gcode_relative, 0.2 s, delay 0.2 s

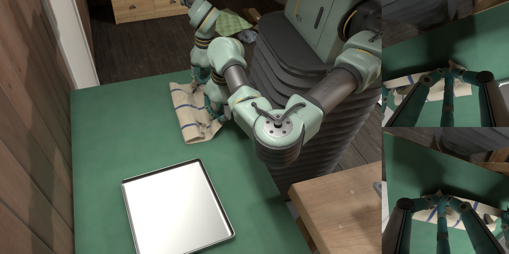R 394 -61 55, 0 5 -100, 17 99 5, 10, tips 0 -22 143, 5 -7 146, -5 -7 146. L 388 95 55, 1 -5 -100, -27 96 -5, 9, tips 0 21 143, 6 6 147, -4 7 146. Base. Camera 613 714 753, -14 -63 -76, -98 22 0

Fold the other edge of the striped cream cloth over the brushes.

T1 G91 G1 X23.2 Y1.3 Z4.1 A0.0 B0.0 C0.0 S31.0
T2 G91 G1 X23.6 Y1.0 Z4.1 A0.0 B0.0 C0.0 S31.7
